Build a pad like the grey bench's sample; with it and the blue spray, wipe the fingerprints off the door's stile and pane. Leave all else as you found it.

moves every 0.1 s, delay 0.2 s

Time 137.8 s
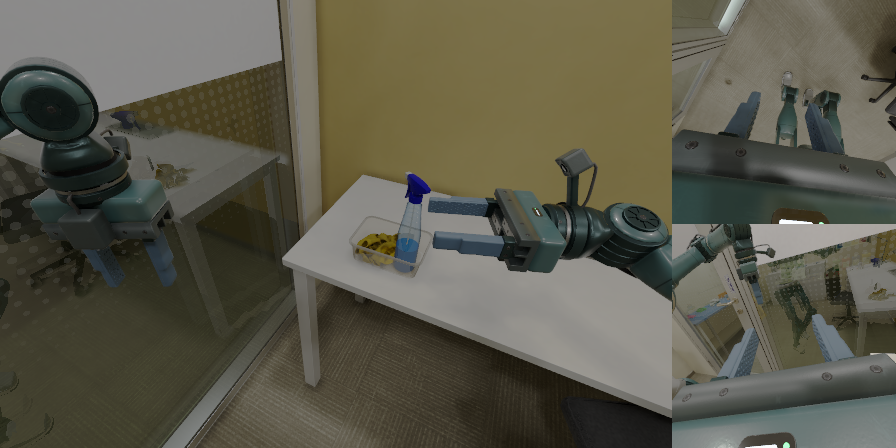C537 R529559333401501514514500599066e622573262 L439574321500600500600500501056e380519274 E500537

B557487449
B555488451
B552489454
B548490457
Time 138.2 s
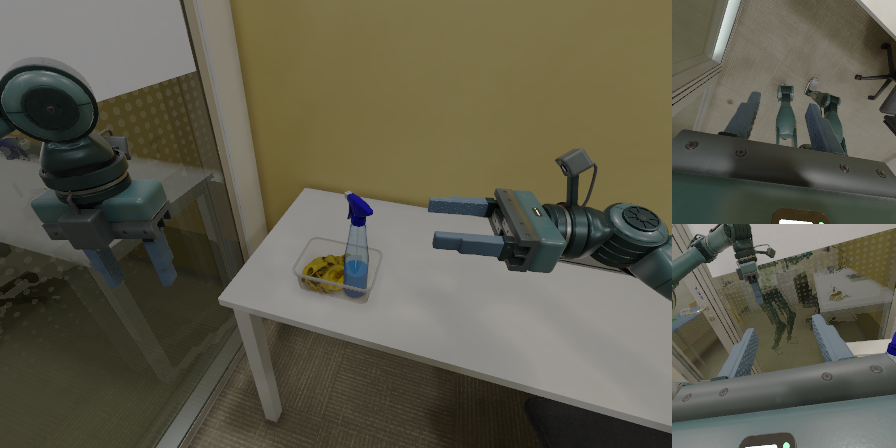C537 R529559333401501514514500599066e622573262 L439574321500600500600500501056e380519274 E500537

B544491461
B541492464
B537493467
B532493471
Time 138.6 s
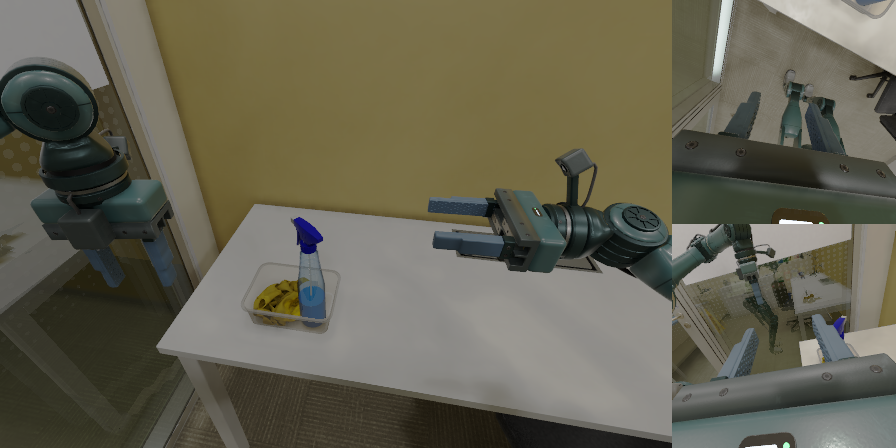C537 R529559333401501514514500599066e622573262 L439574321500600500600500501056e380519274 E500537

B528494475
B524496479
B519497484
B514497488
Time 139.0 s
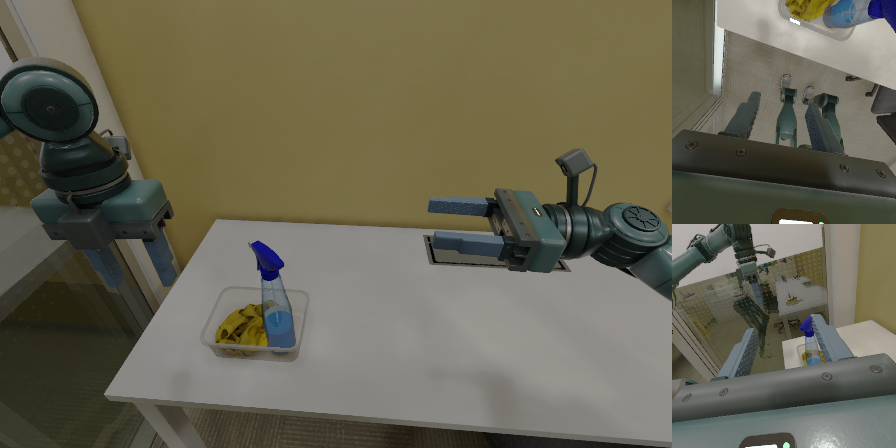C537 R529559333401501514514500599066e622573262 L439574321500600500600500501056e380519274 E500537

B509498491
B505499495
hold
hold
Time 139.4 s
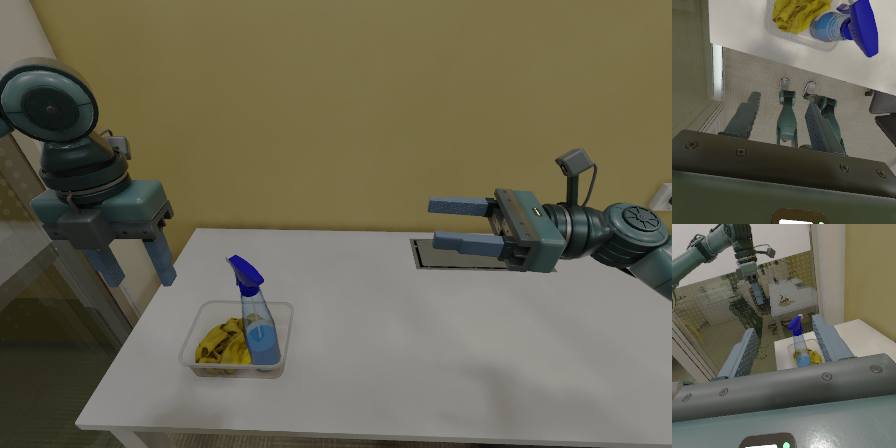C537 R529559333401501514514500599066e622573262 L439574321500600500600500501056e380519274 E500537

hold
hold
hold
L502501502500498500500
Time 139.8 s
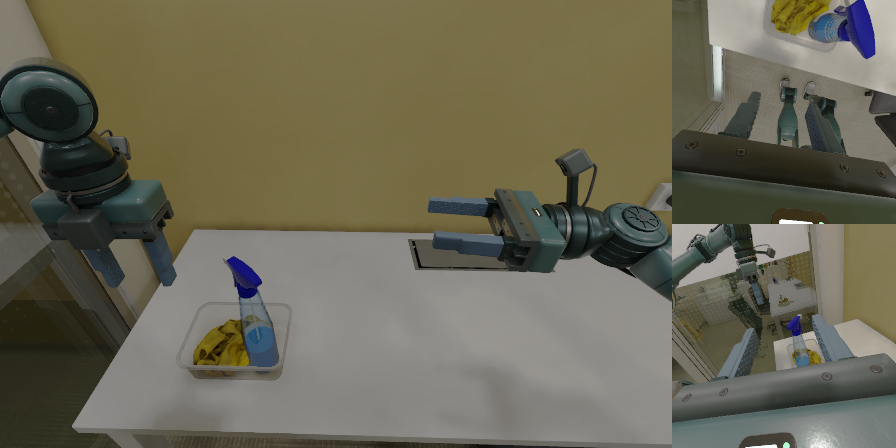C537 R529559333401501514514500599066e622573262 L439574321500600500600500501056e380519274 E500537

L511505510500489500500
L522510520500479501500
L527512525500474501500
L527512525500473500500
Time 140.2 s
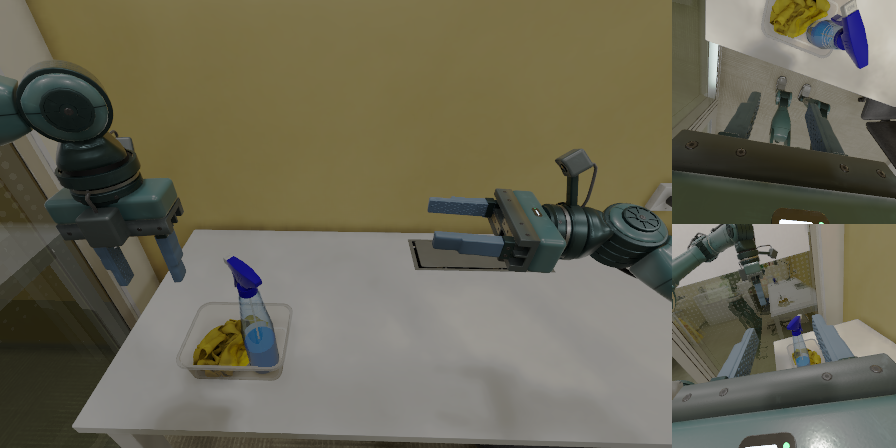C536 R529559333401501514514500599066e622573263 L442575324500600500599500512056e382518276 E500537

L526512524500474500500e527496525
L526512524500474500500e529496524
L527512525500473500500e530498523
L525511523500475500500
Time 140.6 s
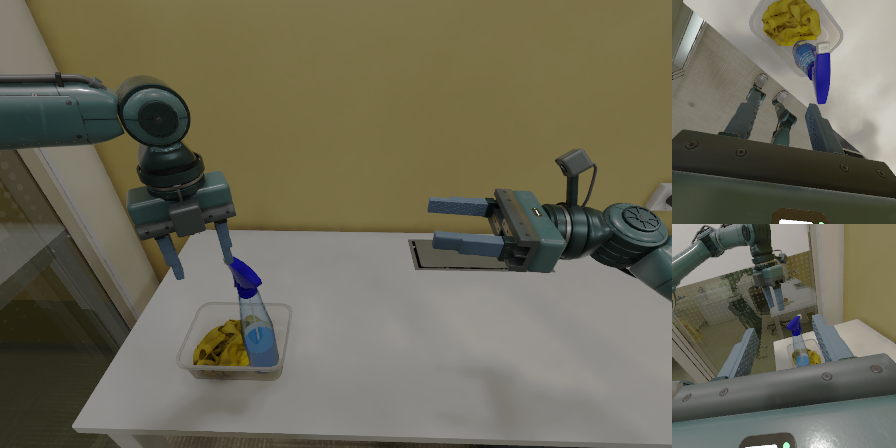C537 R529559333401501514514500599066e622573262 L454581335500600500587500550056e393517288 E500537

L515507513500485500500
L505502504501495500500
hold
hold
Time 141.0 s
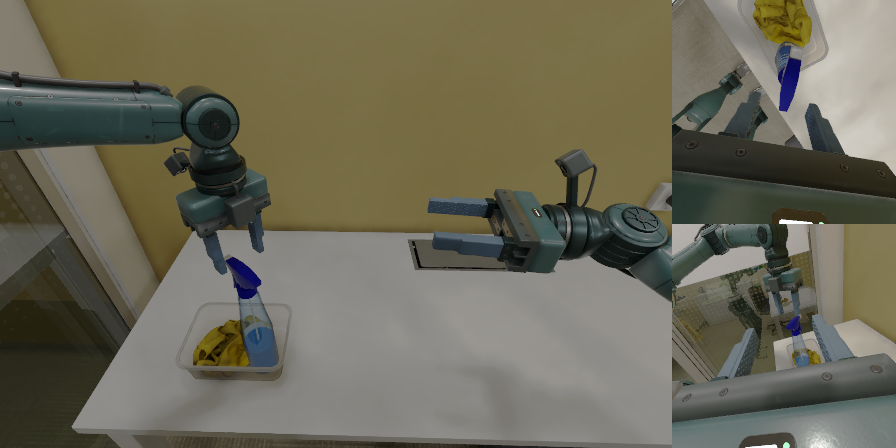C537 R529559333401501514514500599066e622573262 L462585343500600499568500573056e404517296 E500537

L500500500
hold
L499505502
L496514506
L496521507499500500500
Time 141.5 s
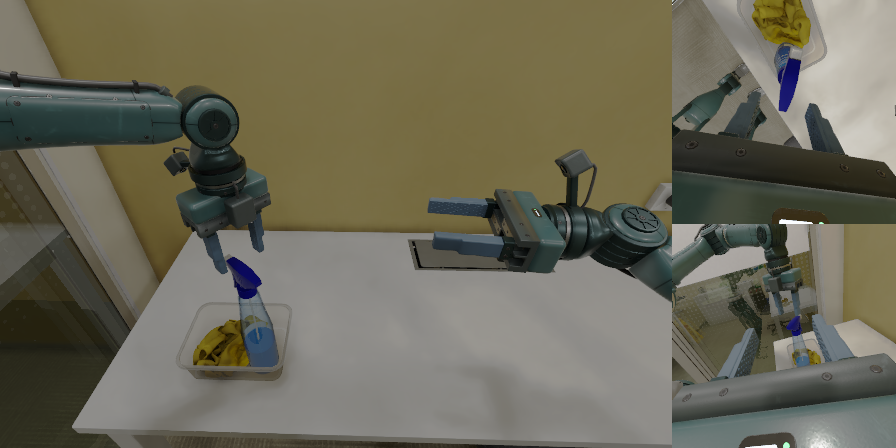C537 R529559333401501514514500599066e622573262 L462584343500600500568500573056e404517296 E500537

L497523506
L498522503
L499521501
L500516500
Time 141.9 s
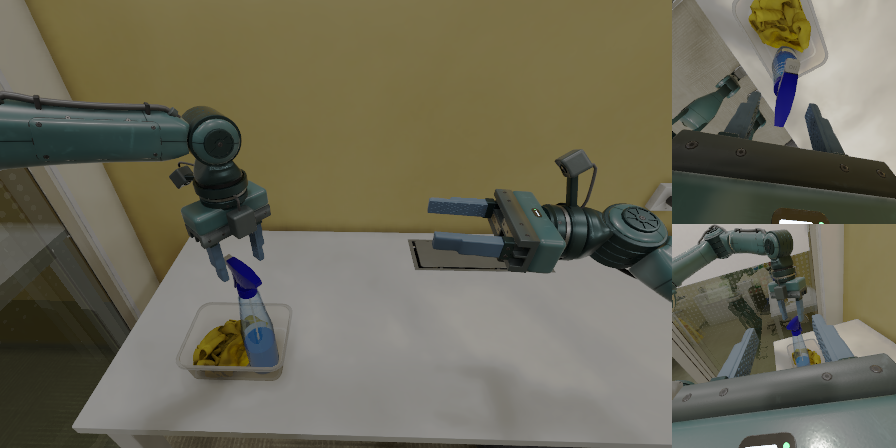C537 R529559333401501514514500599066e622573262 L461592345500600499569500573056e404521298 E500537

L500508500
hold
hold
L500500500500500500460
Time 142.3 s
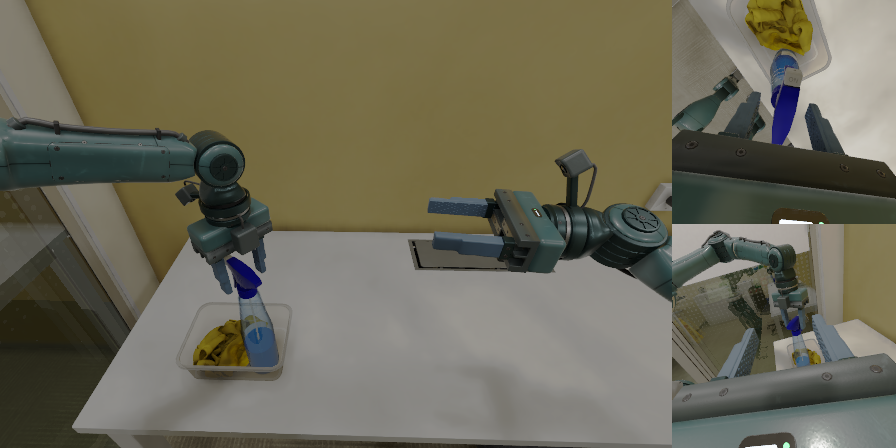C537 R529559333401501514514500599066e622573262 L461599346500600499569500573056e405524299 E500537

L500500500500500500460
L500500500500500500460
L500500500500500500460
L500500500500500500464
hold
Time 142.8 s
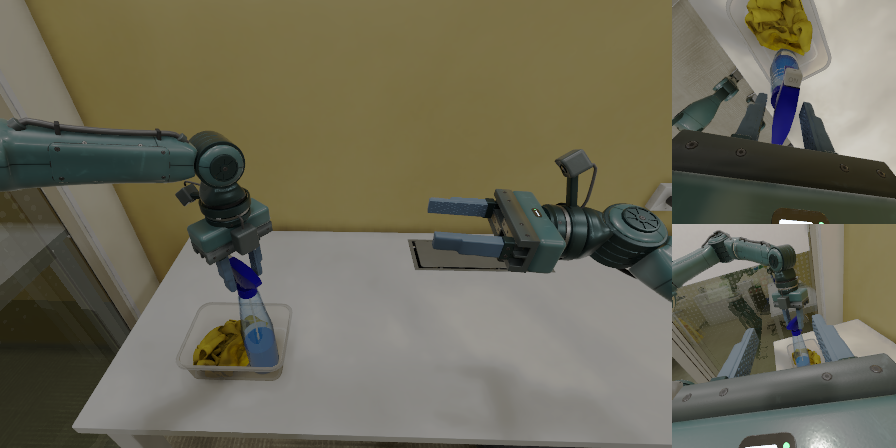C537 R529559333401501514514500599066e622573262 L461599346500600499569500573036e405524299 E500537

hold
hold
hold
hold
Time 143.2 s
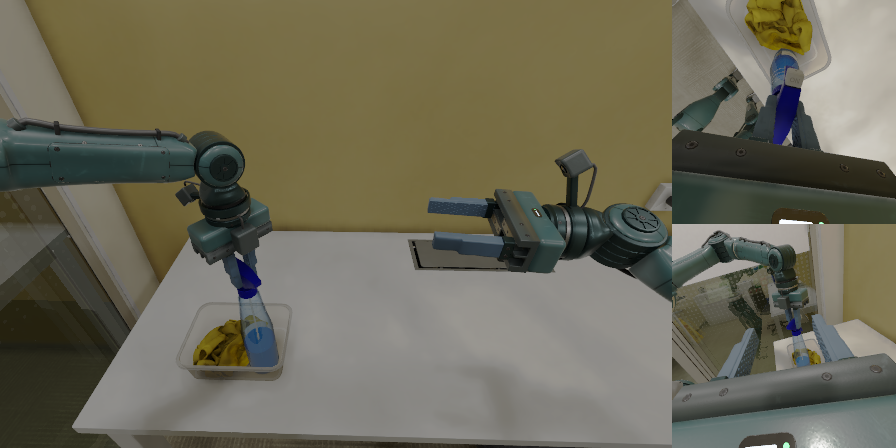C537 R529559333401501514514500599066e622573262 L461599346500600500569500573019e404524299 E500537

L500483500e501489497
L500467500
L501459501
L499460500
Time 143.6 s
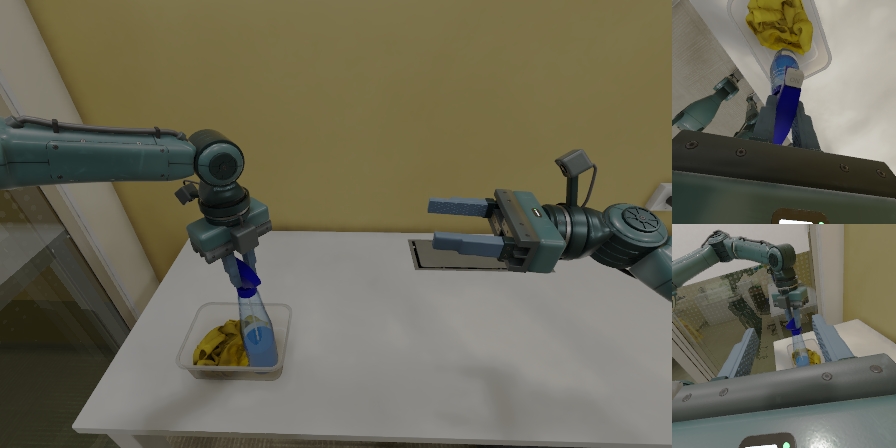C537 R529559333401501514514500599066e622573262 L461596345500600499569501573019e405522299 E500537

L493465496501504500500
L487472490501509500500
L478479483500514500500e479492482
L472484479500519499500e472496477
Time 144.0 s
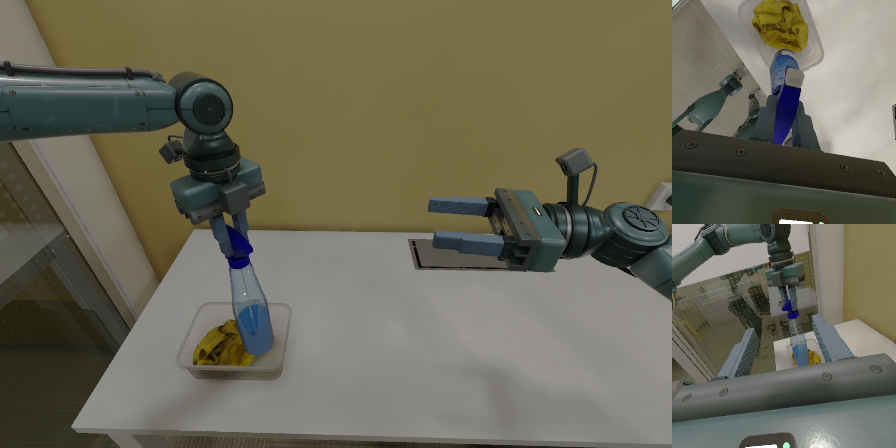C537 R529559333401501514514500599066e622573262 L459580345500600500570500571019e403516295 E500537

L468486476500521499500e470500474
L468487476500521500500
L468487476500520500500
L471487479500519500500
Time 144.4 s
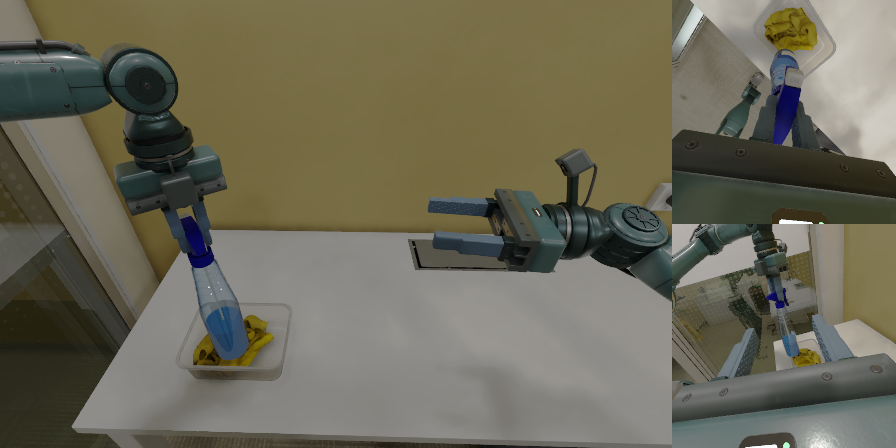C537 R529559333401501514514500599066e622573262 L448572336501600500586499551019e392514286 E500537

L482492487500512500500
L494497495
hold
hold
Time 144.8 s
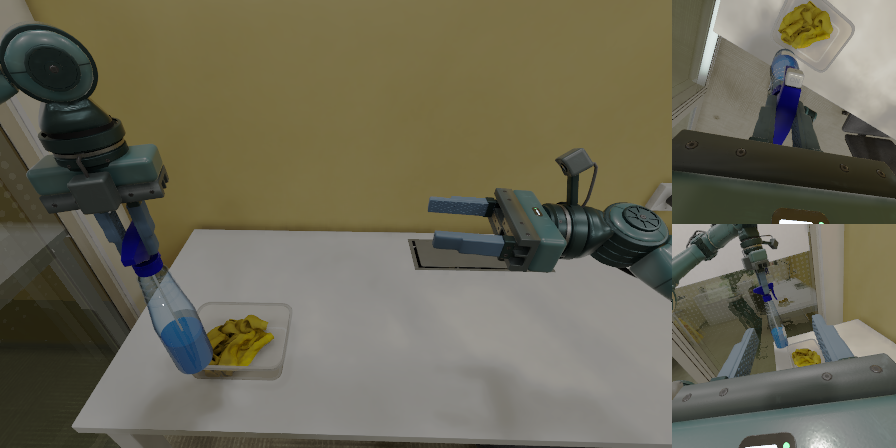C537 R529559333401501514514500599066e622573262 L437568328500600500596500527019e382517276 E500537

hold
B499500501
B497502505
B492504512
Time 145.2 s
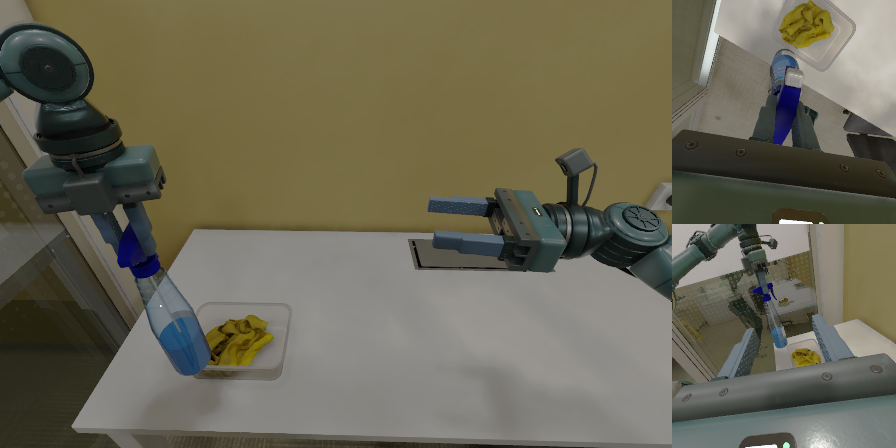C537 R529559333401501514514500599066e622573262 L436568327500600500596500527019e382517275 E500537

B487506521
B482508529
B477511536
B473513543
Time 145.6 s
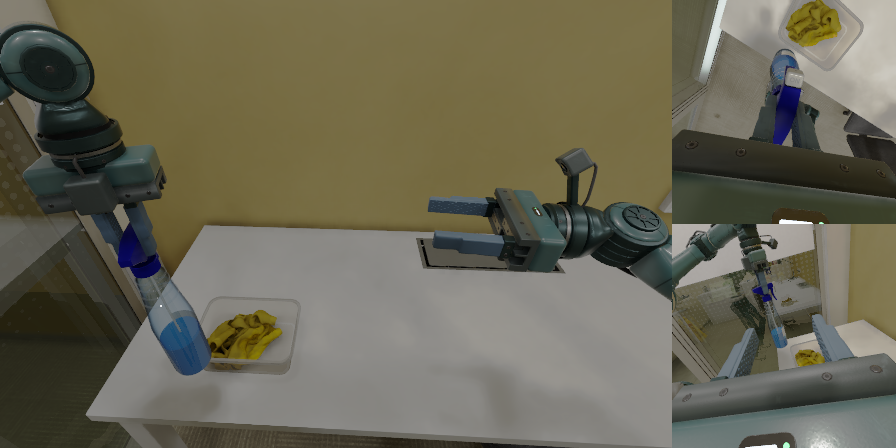C537 R529559333401501514514500599066e622573262 L436568327500600500596500527019e382517275 E500537

B469514550
B465515556
B462517561
B458518567
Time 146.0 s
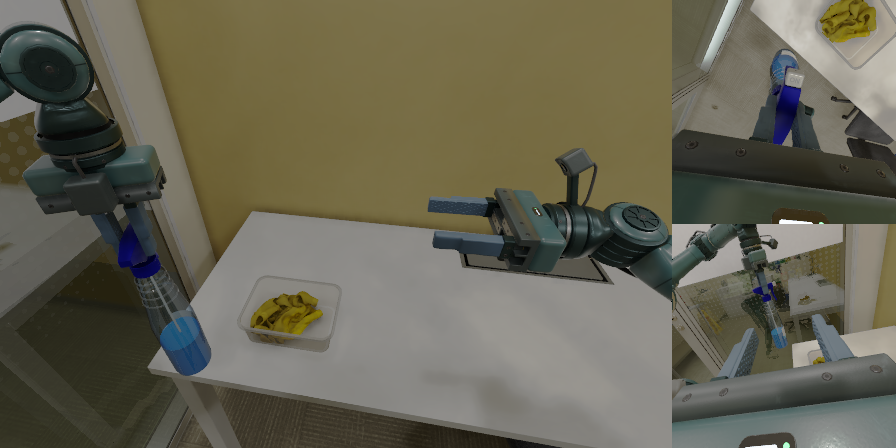C537 R529559333401501514514500599066e622573262 L436568327500600500596500527019e382517275 E500537

B455519572
B453520574
B451520577
B450521580
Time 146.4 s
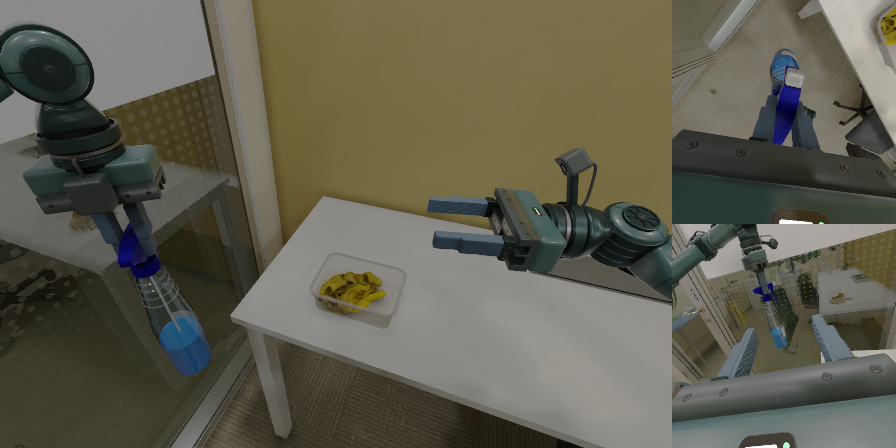C537 R529559333401501514514500599066e622573262 L436568327500600500596500527019e382517275 E500537

B449521582
B448521582
B448521581
B449521581
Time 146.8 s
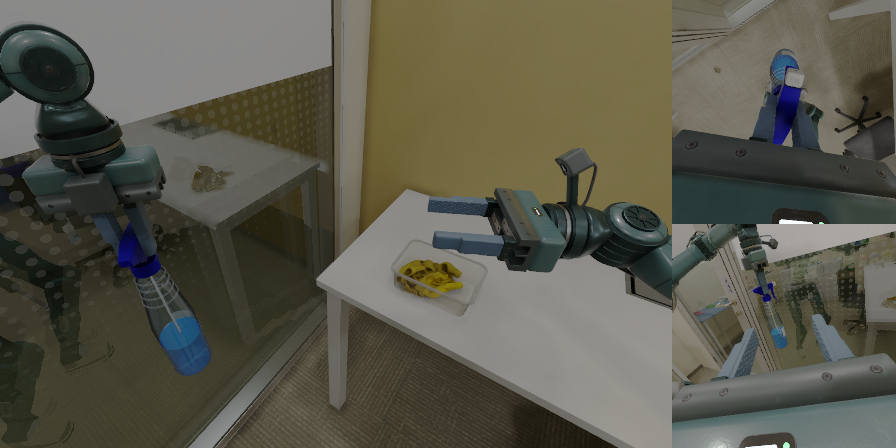C537 R529559333401501514514500599066e622573262 L436568327500600500596500527019e382517275 E500537

B450521580
B452520577
B454520574
B456519570
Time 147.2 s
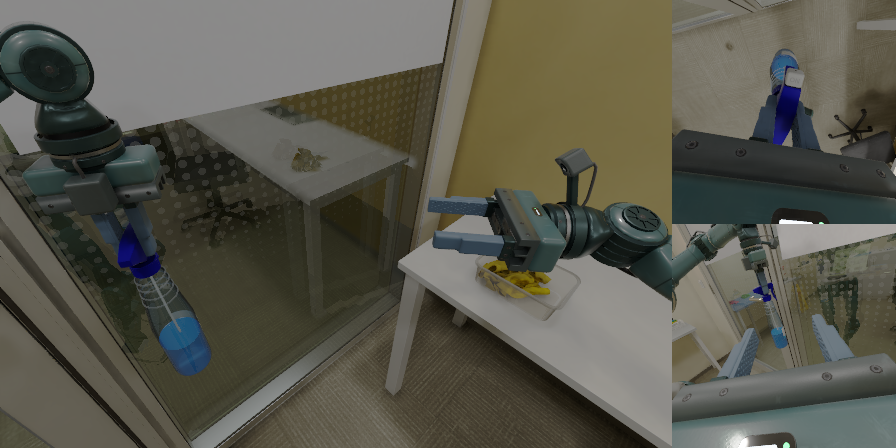C537 R529559333401501514514500599066e622573262 L436568328500600500596500527019e382517275 E500537

B458518566
B462516560
B466515554
L501499501 B471514548
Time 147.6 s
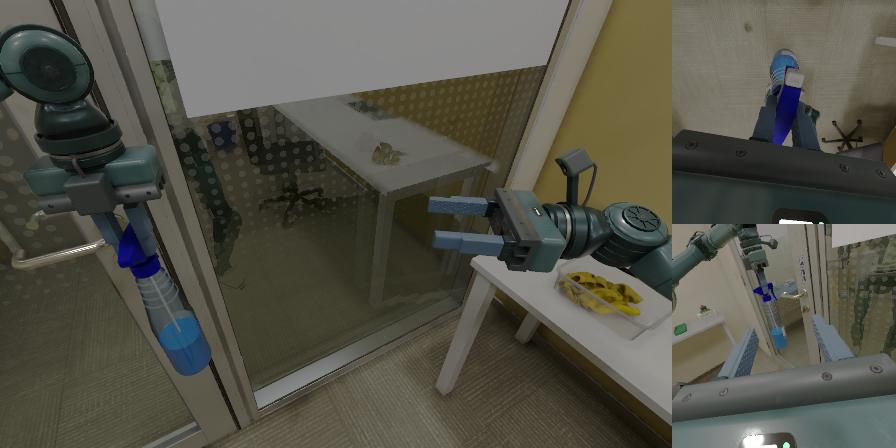C537 R529559333401501514514500599066e623573262 L436568328500600500596500527019e382517275 E500537

B475512542
B479510535
B483508526
B488505518
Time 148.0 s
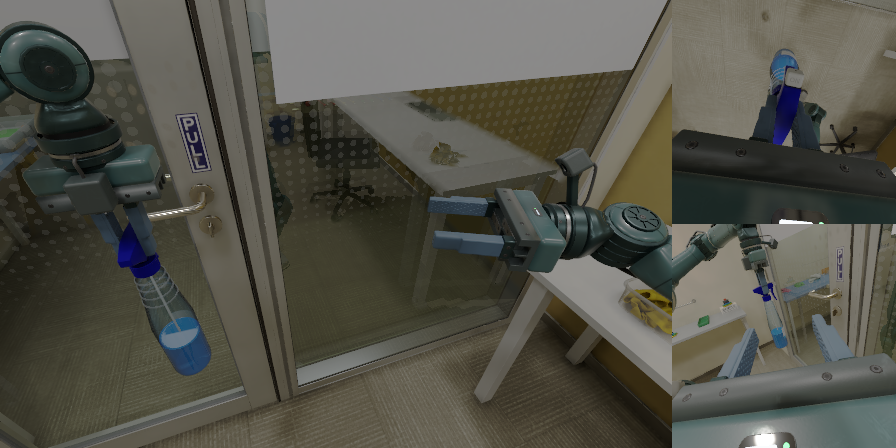C537 R529559333401501514514500599066e623573262 L436568328500600500596500527019e382517275 E500537

B493503511
hold
hold
hold
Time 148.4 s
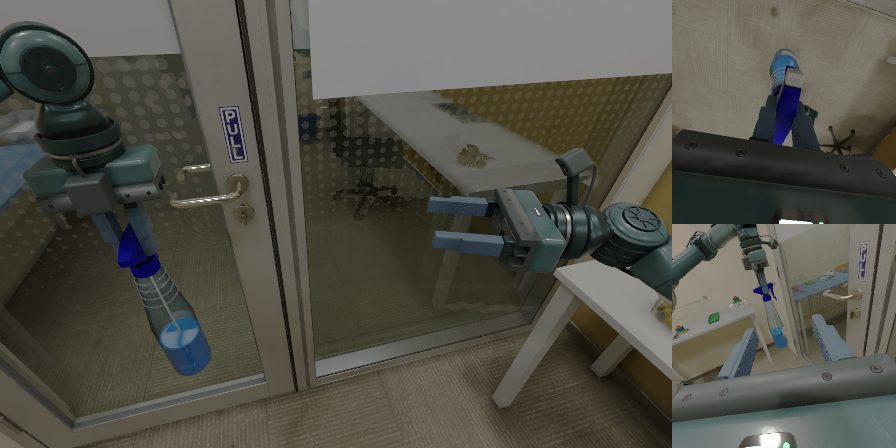C536 R529559333401501514514500599066e622573263 L436568328500600500596500527019e382517276 E500537

hold
hold
hold
hold
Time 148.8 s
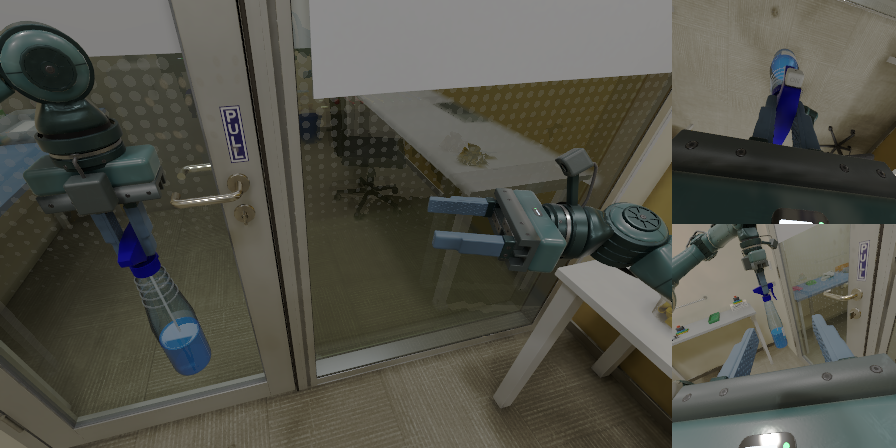C537 R529559333401501514514500599066e622573262 L436568328500600500596500527019e382517275 E500537

R475496502500495500514 L513487503
R449492505500490500500 L525475506
R439490507500488500500e463509551 L530471508
R440491507500488500500e460503549 L529472507
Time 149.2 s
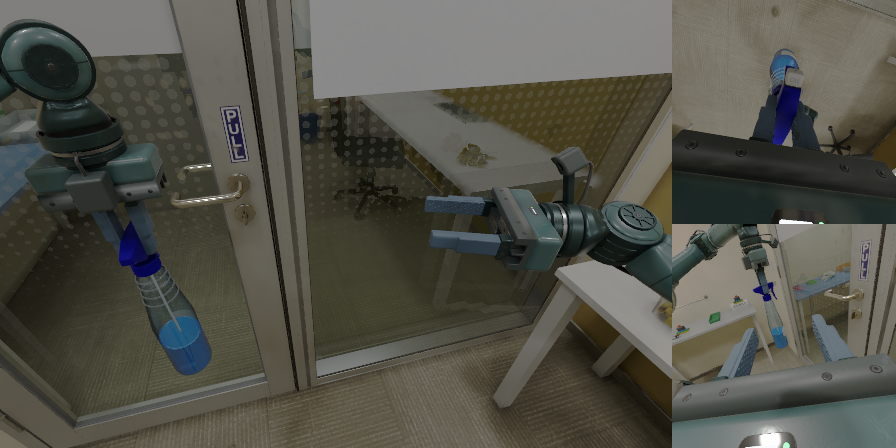C536 R525558333401501511511500599067e620574266 L438566328500600500596500527019e383516277 E500537

R441490505500488500500e456500546 L529470506501501500500
R441490505500488500500e451497543 L529471506
R441491506500488500500e448494539 L529472507
R442492505500489500500e447492534 L527473507
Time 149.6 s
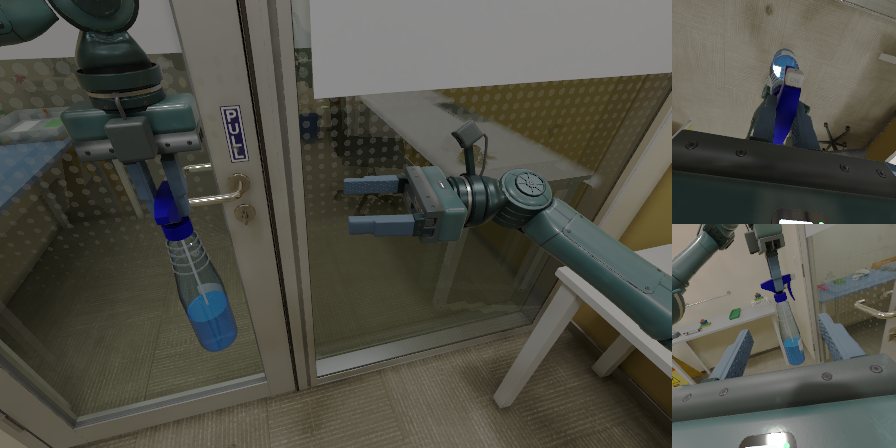C537 R499554336400500492492500600080e602577287 L451553331500600500596500526019e393508284 E500537

R448493501500492500500e453492525 L517483504
R456495498500495500500e463494516
R462498495e471497510
R467500494e478498506
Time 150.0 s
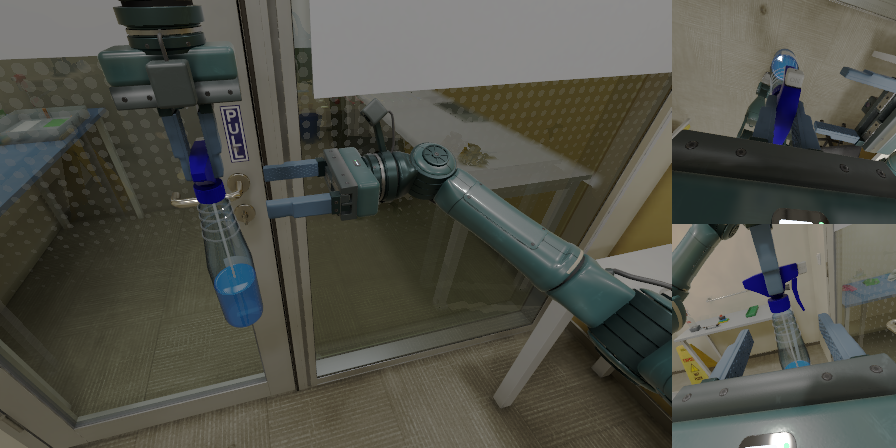C537 R474550337403500476476500597080e580574301 L462543333500600500597500526019e403502288 E500537

R470500493500500500500e480498505 L501499500
R471500492500500500460e481498504
R482500495500500500460
R494500498501500500460
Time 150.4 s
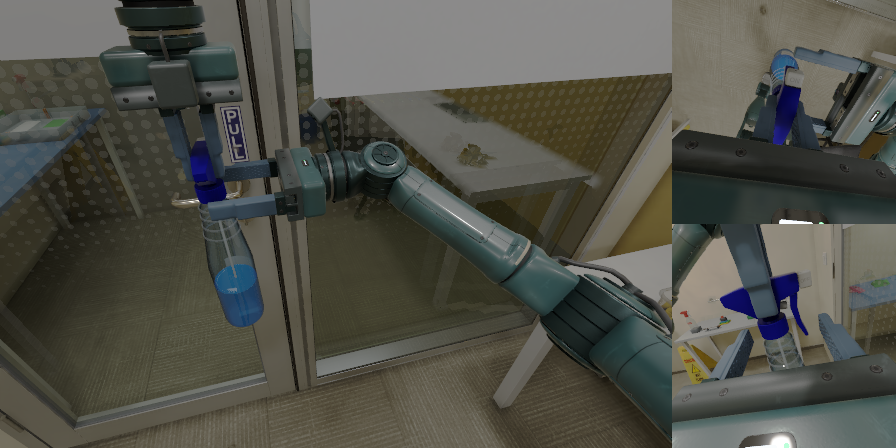C537 R459550334404500474474500596080e569573305 L462543334500600501597500526019e403502288 E500537

R501500500500501500463
L500499500
R500500500500500500500
hold
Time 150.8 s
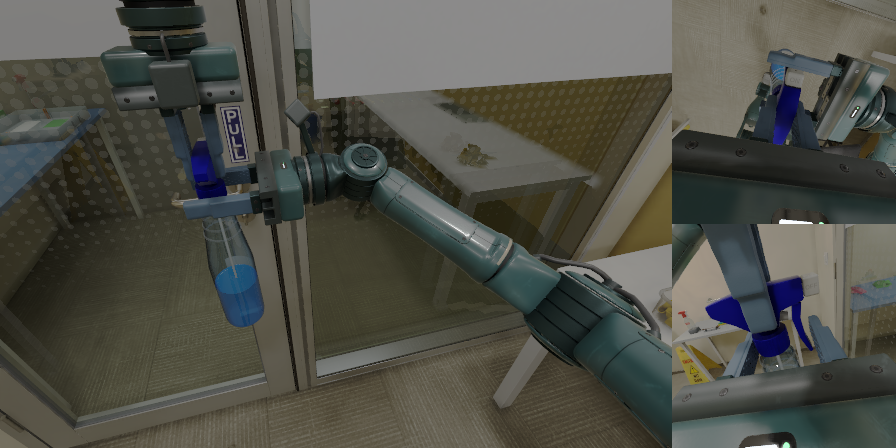C537 R454550333403500474474500597053e566572305 L462543334500600500597500526019e403502288 E500537

R501500502
hold
hold
hold
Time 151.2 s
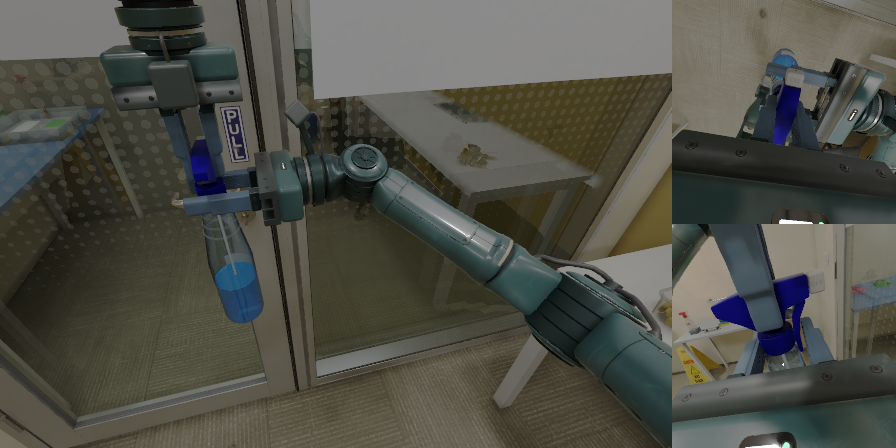C537 R454550333403500474474501597041e566573305 L462543334500600502596500526019e403502288 E500537

R501500502501500500517
hold
hold
L499499500499500500500
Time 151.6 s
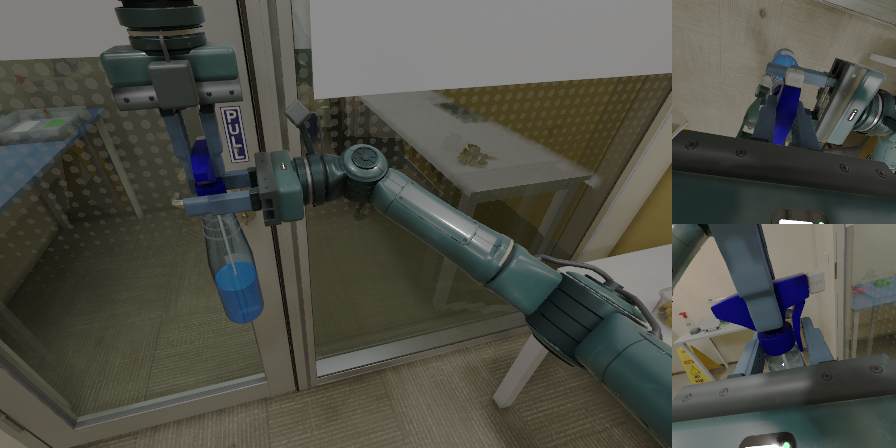C537 R454550333404500474474501596041e566572305 L462543334500600502596500527019e403502288 E500537

R493500498 L492499498
R479500495 L479499494
R468500492 L469499491
R466500491 L466499491
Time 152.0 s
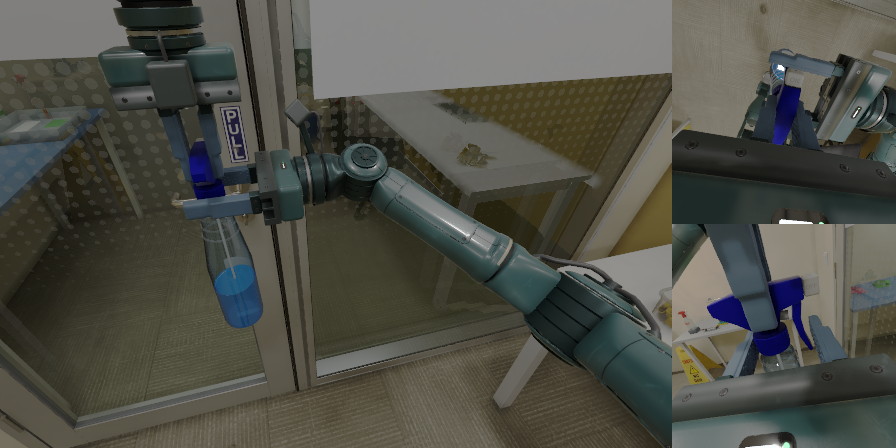C537 R453550333403500474474500597058e564572305 L461543333500600500597500526019e402503287 E500537

R467499491e477495502 L467499491e478505482
R468500492e476494502 L468499491e479505481
R475500493e481495501 L476499493
R488500496e491498500 L488499497
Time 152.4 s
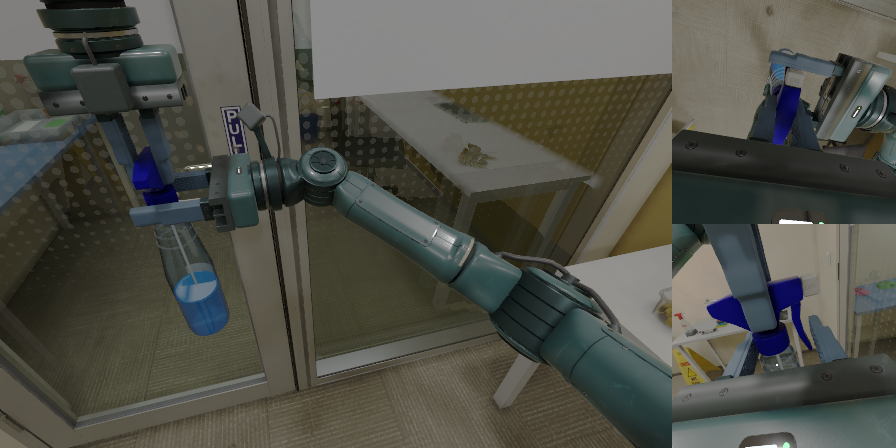C537 R439550329404500474474500596058e554571306 L447543330500600500597500526019e392506280 E500537

hold
hold
R500500500500500500475
hold
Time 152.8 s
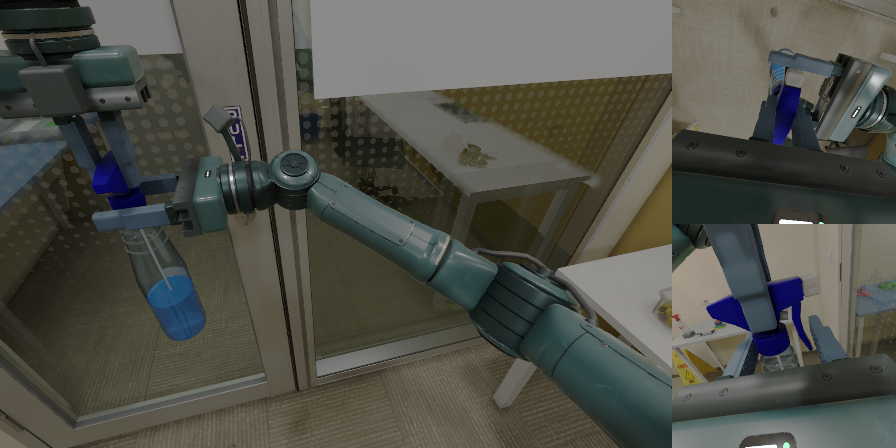C537 R432550327404500474474500596058e549570307 L440543328500600500597500526019e388507277 E500537

R500500500
hold
hold
hold
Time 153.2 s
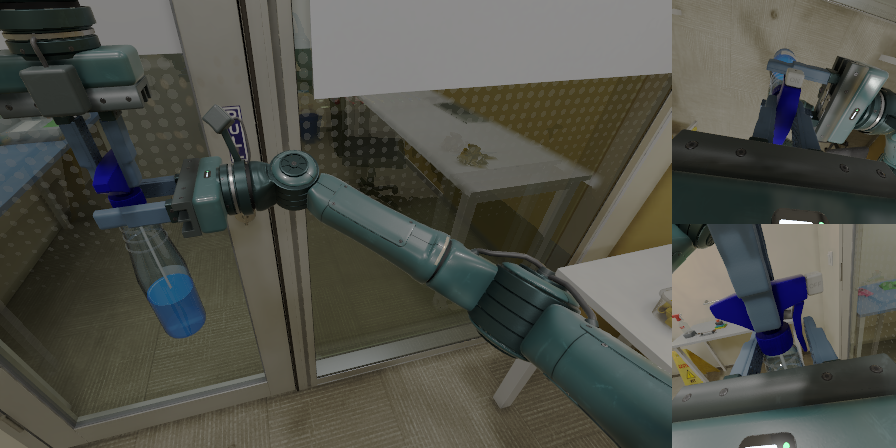C537 R432550327404500473473500596043e549570306 L440543328499600501596500526019e388507277 E500537

R500500503500501500517
hold
hold
hold
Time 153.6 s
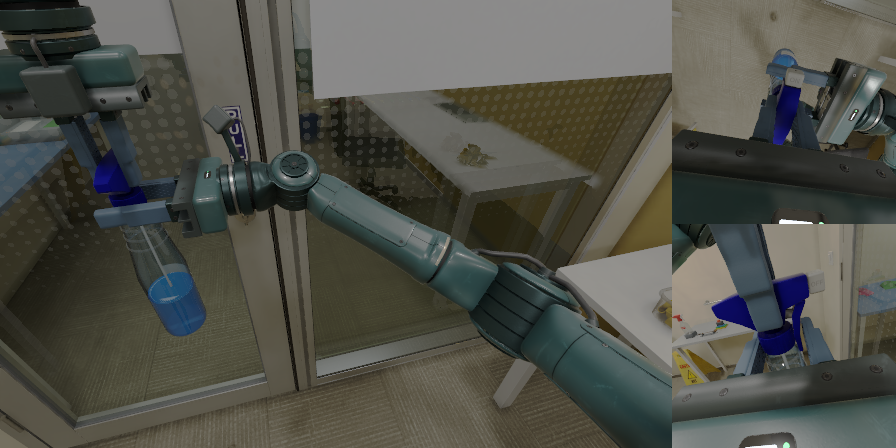C537 R433550327404500473473501596041e549570307 L440543328499600502597500526019e388507276 E500537

hold
hold
hold
hold
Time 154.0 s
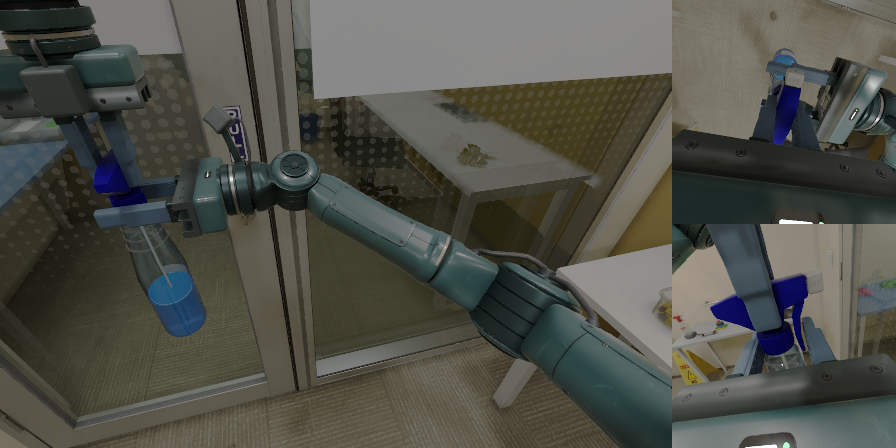C537 R433550327403500474474501597052e549570307 L440543328500600501597500526019e388507277 E500537

R500508499 L500507500
R500522499 L500520499
R500532500 L500531499
R500534500 L500534500
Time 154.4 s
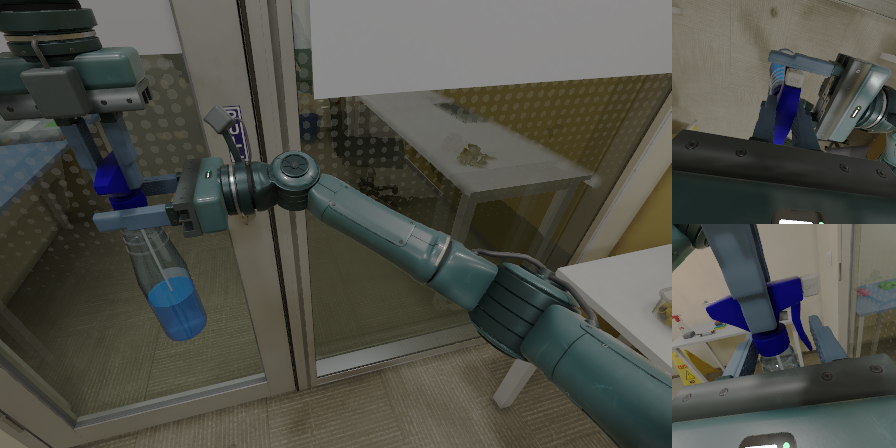C537 R432551327403500474474500597058e549571306 L440545328500600500597500526019e387508277 E500537

R501534500e499517491 L500533500
R501534500e499515492 L500532499
R500526500 L500524499
R500512499 L500511500
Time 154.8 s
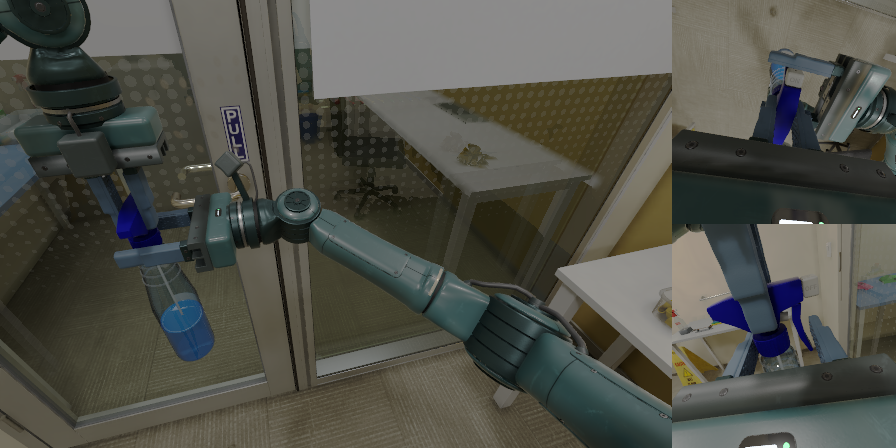C537 R433565327403500474474500597058e548579302 L440559328500600500597500526019e385514277 E500537

hold
hold
R500500500500500500475
hold
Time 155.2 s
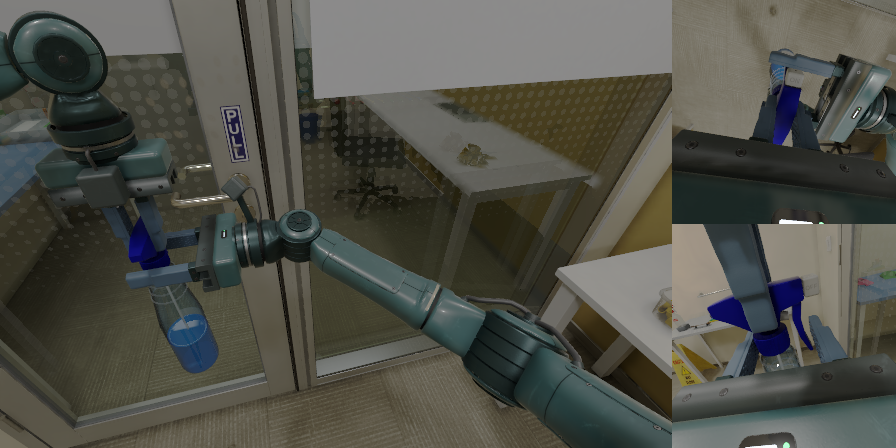C537 R433572327403500474474500597058e548582300 L440566328500600500597500526019e384516278 E500537

hold
hold
hold
R500500503501500500500
